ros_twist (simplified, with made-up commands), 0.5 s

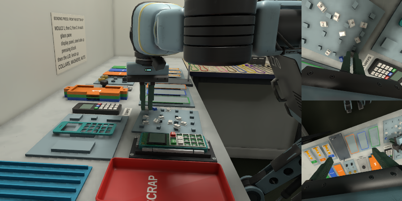R 409 -139 321, 0 0 -100, 0 100 0, 110. L 503 149 29, 0 1 -100, 96 27 0, 9. Base. Camera 399 785 250, 14 -94 -31, -99 -15 2

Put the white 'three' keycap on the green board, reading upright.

right_twist: {linear: {x: 0.000, y: 0.000, z: 0.000}, angular: {x: 0.00, y: 0.00, z: 0.00}}
right_gripper: {position: 0.110}
left_twist: {linear: {x: -0.098, y: 0.168, z: 0.061}, angular: {x: -0.01, y: 0.01, z: -0.18}}
left_gripper: {position: 0.008}
cmd_vel: {linear: {x: 0.000, y: 0.000}, angular: {z: 0.000}}
